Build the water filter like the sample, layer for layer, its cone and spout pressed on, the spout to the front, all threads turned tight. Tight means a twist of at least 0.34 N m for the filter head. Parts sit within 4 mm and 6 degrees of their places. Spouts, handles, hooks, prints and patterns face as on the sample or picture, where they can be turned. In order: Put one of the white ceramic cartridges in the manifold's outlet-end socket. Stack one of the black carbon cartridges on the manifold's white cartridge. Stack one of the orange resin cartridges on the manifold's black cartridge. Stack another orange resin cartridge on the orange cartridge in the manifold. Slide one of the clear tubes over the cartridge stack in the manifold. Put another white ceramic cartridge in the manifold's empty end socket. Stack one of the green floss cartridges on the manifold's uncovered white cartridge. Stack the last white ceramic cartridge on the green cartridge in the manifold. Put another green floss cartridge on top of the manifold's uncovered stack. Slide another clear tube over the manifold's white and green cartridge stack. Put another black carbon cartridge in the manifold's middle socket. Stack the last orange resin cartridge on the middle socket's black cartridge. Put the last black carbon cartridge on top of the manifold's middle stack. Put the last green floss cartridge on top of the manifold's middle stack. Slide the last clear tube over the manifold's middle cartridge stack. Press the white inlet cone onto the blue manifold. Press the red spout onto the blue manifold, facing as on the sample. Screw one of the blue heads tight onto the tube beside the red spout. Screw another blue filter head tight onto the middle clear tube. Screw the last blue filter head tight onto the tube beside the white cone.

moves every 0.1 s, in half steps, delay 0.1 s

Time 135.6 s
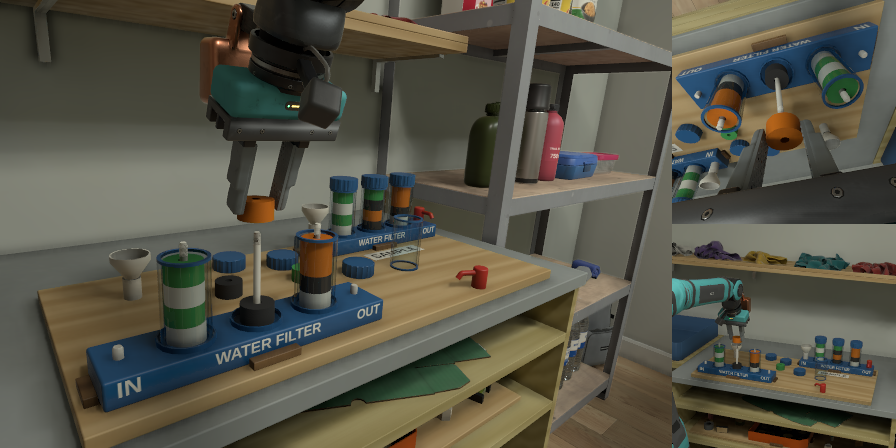C515 R481530356477593529421500439035

hold
R502506497
R502514497
R502522497
R501528498
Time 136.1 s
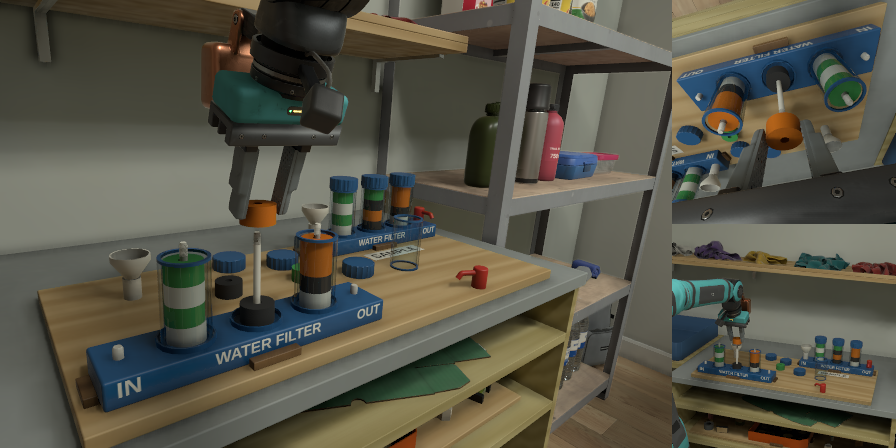C515 R481532356477593529421500439035

R501550498
R501574498
R501594498
R501598498
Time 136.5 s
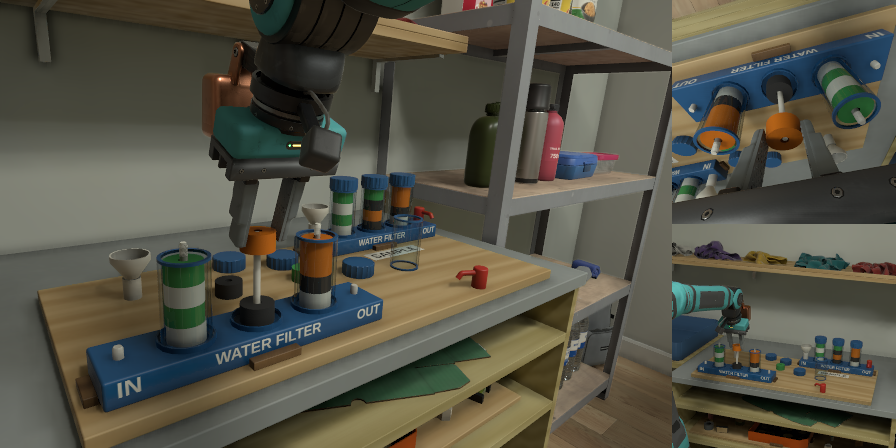C515 R481542356477593529421500439035

R501578498
R501552498
hold
R501510498
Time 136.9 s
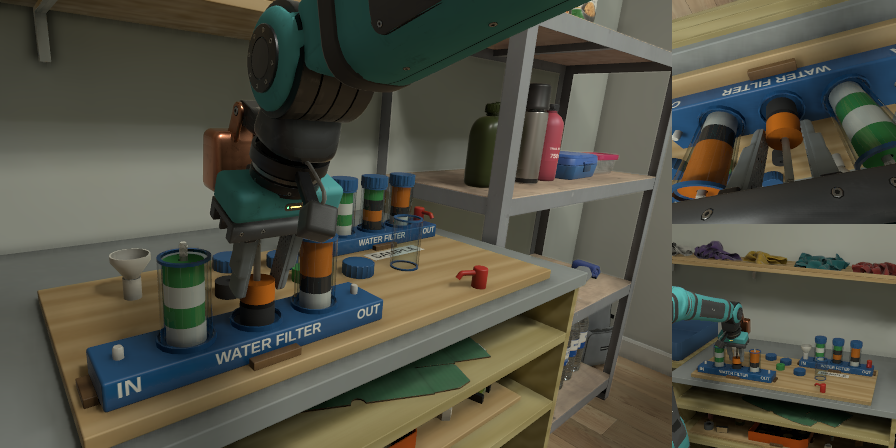C515 R481552356477593529421500439035

hold
hold
hold
R501498498500500500511
hold
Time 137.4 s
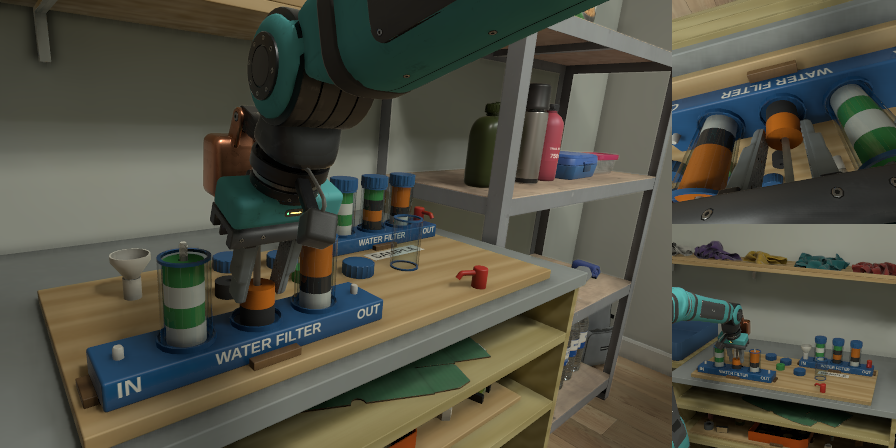C515 R481553356477593530421500439036

hold
hold
R503482500
R503456500
R493434515495500496500
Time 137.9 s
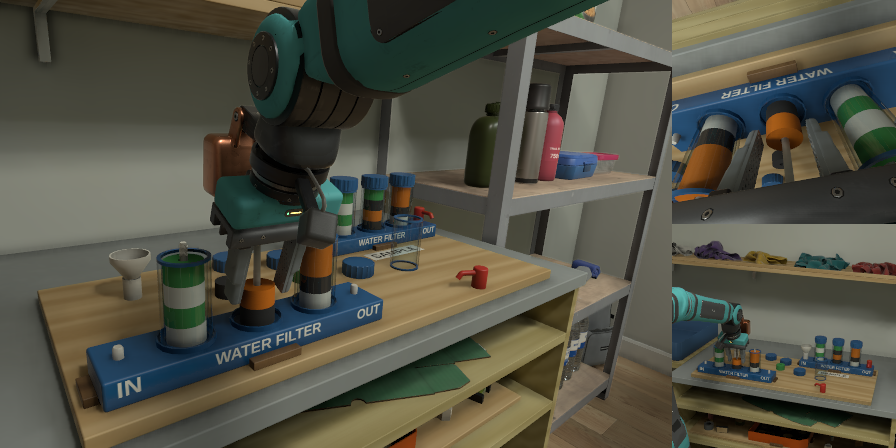C515 R481552356477593530421500439046

R479426544487500490500
R463452578478500483500
R453496600471500478500
R449540609470500477500
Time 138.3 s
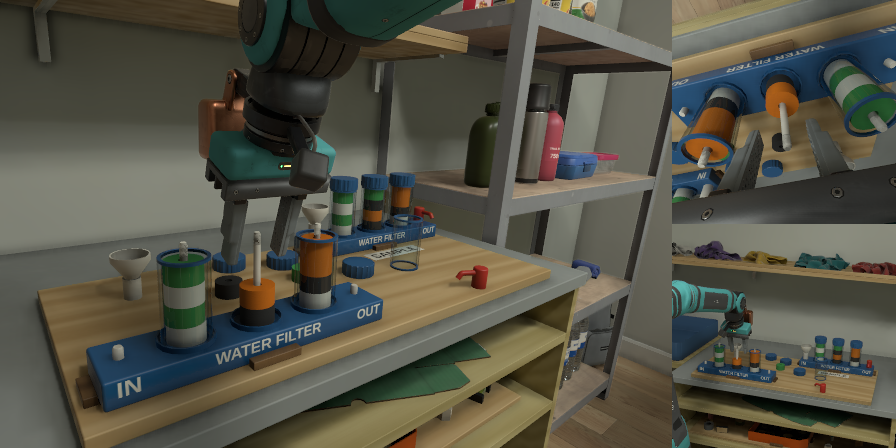C515 R479543361481595525421500439046

R449568609470500477500
R452578602471500478500
R458574591475500480500
R468558571481500485500
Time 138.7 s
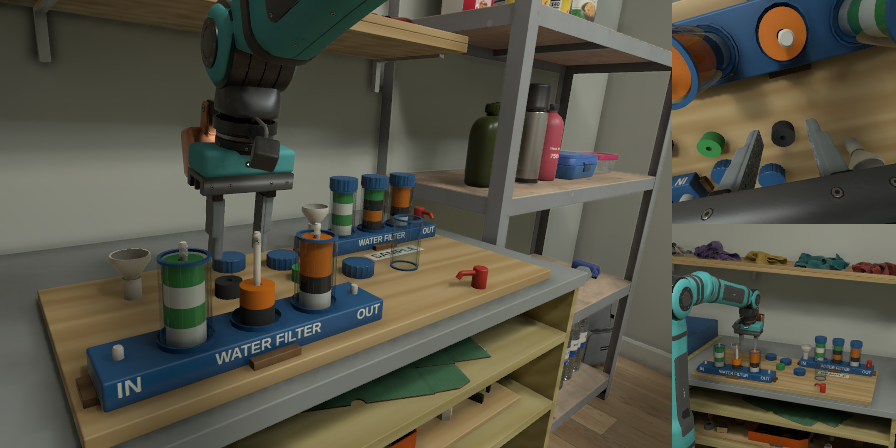C515 R470552380494600507421500439046

R481536544
R493516519495500496500
hold
hold
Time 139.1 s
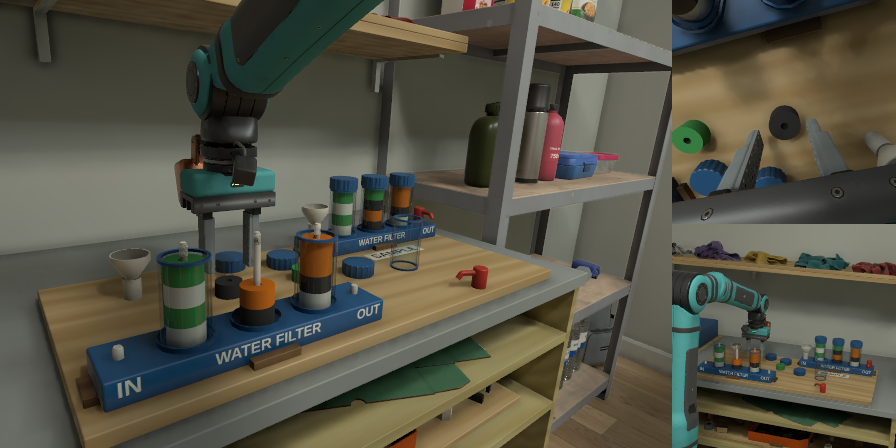C515 R467558387500600500421500439046

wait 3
R500498497
hold
hold
R497514498
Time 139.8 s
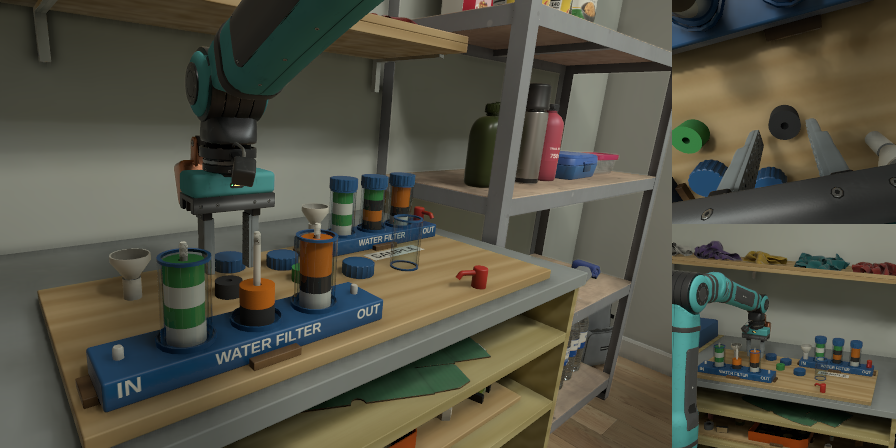C515 R467558387500600500421500439046

R497528498
R497536498
R498532499
R501520498
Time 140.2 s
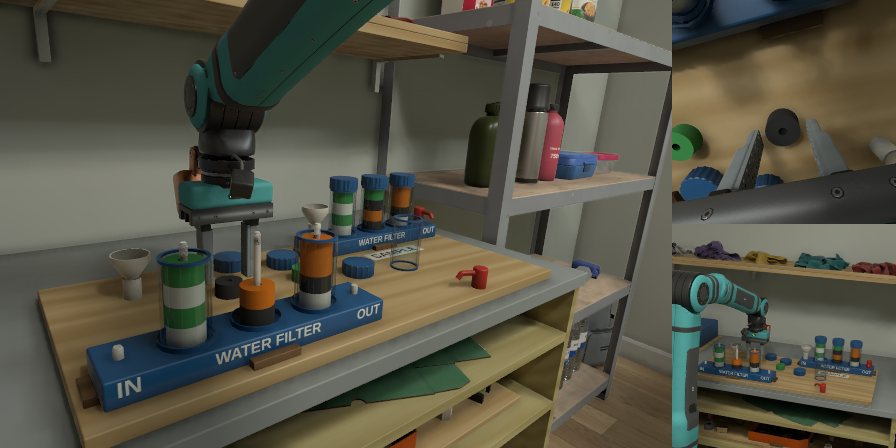C515 R466563387500600500421500439046

hold
hold
hold
hold
R500498497500500500483
